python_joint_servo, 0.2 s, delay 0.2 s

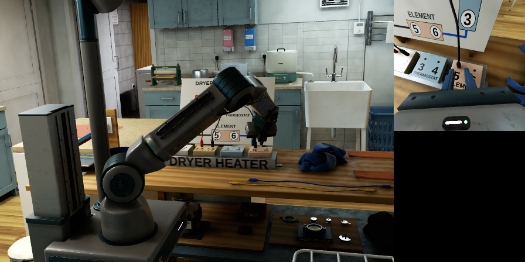R joints -20 52 53 86 -7 29 -53, 363 607 99, -21 66 -72, 95 31 0, 23. Torso joints 518. Base. Camera 518 -966 556, -24 94 -25, 97 23 -5
arm.servo_j([-0.355, 0.905, 0.932, 1.508, -0.115, 0.501, -0.923])
arm.gripper.move(0.023)
torso.move(0.518)
base.move(0.000, 0.000, 0.000)

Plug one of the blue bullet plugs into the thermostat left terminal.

arm.servo_j([-0.610, 0.639, 0.558, 1.546, -0.142, 0.609, -0.436])
